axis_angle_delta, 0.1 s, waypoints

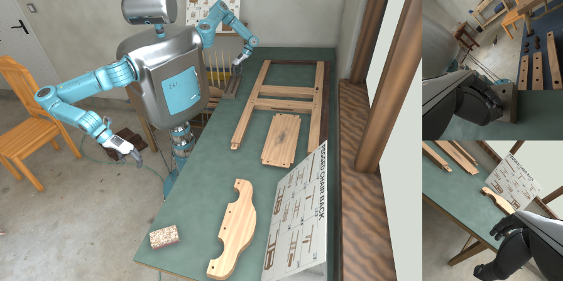R 291 -401 167, 0 0 -100, 91 42 0, 64, tips 15 7 124, 21 86 125, 5 86 125. L -38 553 47, 0 0 -100, 29 96 0, 4, tips 15 -38 124, 24 -56 125, 6 -58 125. Base. Camera 1137 -593 896, -62 44 -65, 66 74 -13

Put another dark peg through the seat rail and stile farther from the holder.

right position: 0.0 0.0 0.0; rotation: 0.98 -0.04 -0.20 0.2; gripper: 6.5; thumb: -0.1 0.0 0.0; index: 0.0 0.0 0.0; middle: 0.0 0.1 0.0
left position: 0.0 0.0 0.5; rotation: 0.86 -0.44 0.26 0.4; gripper: 0.0; thumb: 0.1 -1.4 -0.5; index: -0.2 0.8 -0.2; middle: 0.0 0.7 -0.3
base: 0.0 0.0 0.0
